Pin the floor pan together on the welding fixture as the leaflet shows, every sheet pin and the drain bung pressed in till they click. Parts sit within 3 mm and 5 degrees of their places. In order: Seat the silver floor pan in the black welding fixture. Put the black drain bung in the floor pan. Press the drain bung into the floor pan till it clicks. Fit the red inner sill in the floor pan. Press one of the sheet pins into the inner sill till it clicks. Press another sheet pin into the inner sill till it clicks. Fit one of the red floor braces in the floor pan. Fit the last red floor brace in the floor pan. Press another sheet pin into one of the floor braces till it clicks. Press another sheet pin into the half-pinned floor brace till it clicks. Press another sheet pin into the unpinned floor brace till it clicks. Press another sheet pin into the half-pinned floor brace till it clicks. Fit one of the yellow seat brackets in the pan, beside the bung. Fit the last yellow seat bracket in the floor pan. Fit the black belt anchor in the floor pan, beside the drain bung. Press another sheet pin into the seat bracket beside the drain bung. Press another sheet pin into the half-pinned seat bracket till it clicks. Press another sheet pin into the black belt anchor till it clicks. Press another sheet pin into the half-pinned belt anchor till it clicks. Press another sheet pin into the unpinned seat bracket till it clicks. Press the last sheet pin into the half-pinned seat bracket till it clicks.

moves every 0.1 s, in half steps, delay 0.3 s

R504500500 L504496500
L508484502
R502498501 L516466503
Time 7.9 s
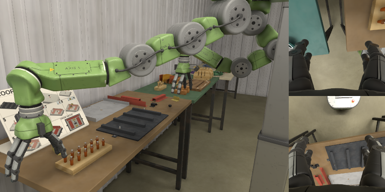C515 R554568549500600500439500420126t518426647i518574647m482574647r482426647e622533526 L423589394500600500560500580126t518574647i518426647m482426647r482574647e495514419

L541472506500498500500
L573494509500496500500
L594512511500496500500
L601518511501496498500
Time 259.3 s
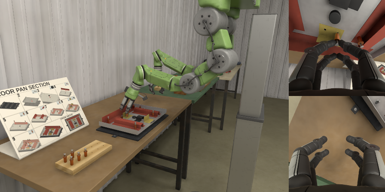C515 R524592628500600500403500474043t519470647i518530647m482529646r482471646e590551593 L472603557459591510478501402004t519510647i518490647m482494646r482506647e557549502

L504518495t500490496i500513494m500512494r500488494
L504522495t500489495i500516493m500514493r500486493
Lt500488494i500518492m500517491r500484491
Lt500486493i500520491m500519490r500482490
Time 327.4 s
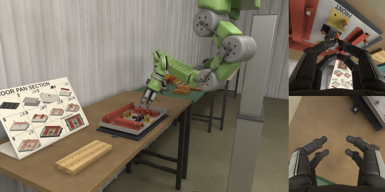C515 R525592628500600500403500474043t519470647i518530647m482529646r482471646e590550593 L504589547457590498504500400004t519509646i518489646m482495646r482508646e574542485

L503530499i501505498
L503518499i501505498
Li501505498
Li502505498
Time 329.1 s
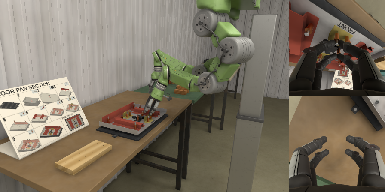C515 R524592628500600500403500474043t519470647i518530647m482529646r482471646e590550593 L507603548458591498504500400004t518509647i518489646m482495646r482508646e574545484

Li502505498
Lt500495498i502506498m500506498r500494498
L503504499t500493497i502509496m500509496r500491496
L503508499i502510496m500510496r500490496
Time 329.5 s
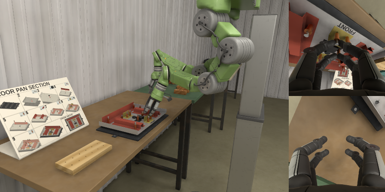C515 R524592628500600500403500474043t519470647i518530647m482529646r482471646e590550593 L507603548458591498504500400004t518509647i518489646m482495646r482508646e574545484

L503512499i502510496m500510495
L501512498i502510496
L502516496t500493497i502511496m500511495r500489496
L503520495t500491496i502513495m500513494r500487494
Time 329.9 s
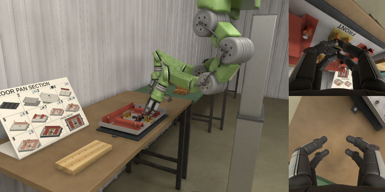C515 R524592628500600500403500474043t519470647i518530647m482529646r482471646e590550593 L507604548458591498505500400002t518508646i518490646m482496646r482507646e574545484

Lt500489495i502515494m500515492r500485493
Lt501488494i500517492m500518490r500483491
Lt501486494i500519491m500520489r500481490
Lt501485493i500521490m500521488r500479489
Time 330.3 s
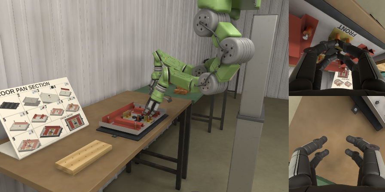C515 R525592628500600500403500474043t519470647i518530647m482529646r482471646e590550593 L507605548458591499505501400002t518508646i518490645m482496646r482507646e574545484

hold
L502508496
L503502497
L503496499
L503494499
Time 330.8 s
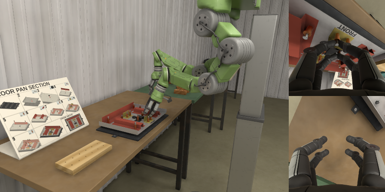C515 R525592628500600500403500474043t519470647i518530647m482529646r482471646e590550593 L507605548458591499504501400001t518508646i518490645m482496646r482506646e574545484

L503492499t500487494i500517492m500518490r500482491
Lt500492497i500511496m500511495r500489495
Lt500490496i500514494m500514493r500487494
Lt500489494i500516492m500516491r500484492
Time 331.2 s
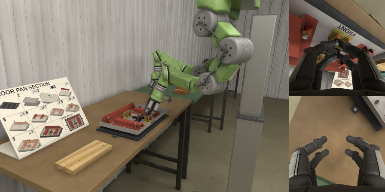C515 R524592628500600500403500474043t519470647i518530647m482529646r482471646e590550593 L507604548458591498504500400001t518508646i518491645m482496646r482506646e574545484

L502496501t500491495i500513494m500513493r500487494
L502498501t500497498i500505498m500505498r500496498
L503500499t500501500i500499500m500499500r500501500
L503500499t500501500i500498500m500499500r500501500
Lt500502500i500497500m500498500r500501500
Lt500502500i500497500m500498500r500502500
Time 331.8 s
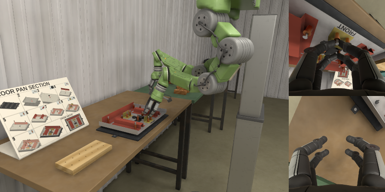C515 R524592628500600500403500474043t519470647i518530647m482529646r482471646e590550593 L507604548458591498504500400003t518509646i518490646m482495646r482508646e574545484

Lt500504500i500495500m500494500r500504500
Lt500504500i500497500m500493500r500505500
Li500499500
L503488499501500498500t500501500m500496500
L502470501
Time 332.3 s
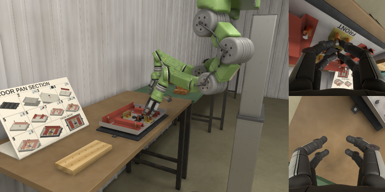C515 R524592628500600500403500474043t519470647i518530647m482529646r482471646e590550593 L507604548458591498504500400010t518512647i518486646m482492646r482510646e574545484

L503450508501496489500t500505500i500495500m500493500r500507500
L507432519501490474500t500511500i500489501m500488500r500512500
L507422528504484462500t500512500i500487500m500487500r500513500
Re500498500 L506420534505482456500i500491500e448470570
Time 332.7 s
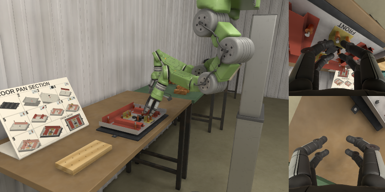C515 R524592628500600500403500474043t519470647i518530647m482529646r482471646e590550593 L507601548459591499504500400014t518515647i518485646m482486646r482514646e574544484

L507428532504484458500e446472565
L505442527503488464500e454470551
L504462515502492477500e468474531
Re500506500 L503482503501496489500
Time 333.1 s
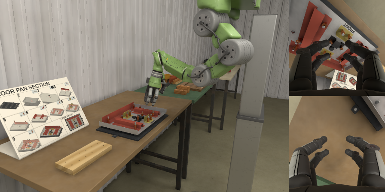C515 R524592628500600500403500474043t519470647i518530647m482529646r482471646e590550593 L509584554486599499516501401038t518527647i518473646m482473646r482527646e564537498

L503494499
hold
hold
hold
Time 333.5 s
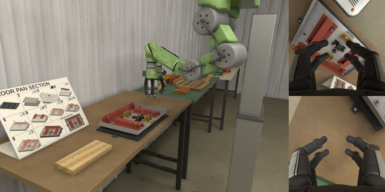C515 R524593628500600500403500474043t519470647i518530647m482529646r482471646e590550593 L510578557500600500521500402039t518528647i518472646m482472646r482528646e560534502

hold
hold
hold
hold
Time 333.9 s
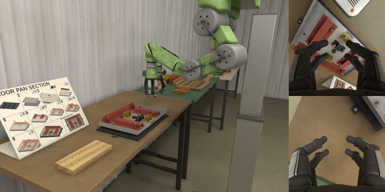C515 R525592628500600500403500474043t519470647i518530647m482529646r482471646e590550593 L510578557500600500521500402039t518528647i518472646m482472646r482528646e560534502

hold
hold
hold
hold
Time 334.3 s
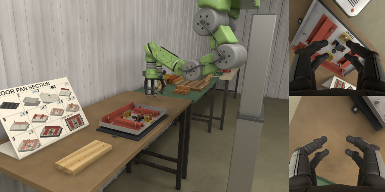C515 R524592628500600500403500474043t519470647i518530647m482529646r482471646e590550593 L510578557500600500521500402039t518528647i518472646m482472646r482528646e560534502

hold
hold
hold
hold
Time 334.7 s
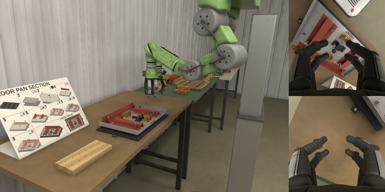C515 R524592628500600500403500474043t519470647i518530647m482529646r482471646e590550593 L510578557500600500521500402039t518528647i518472646m482472646r482528646e560534502

done
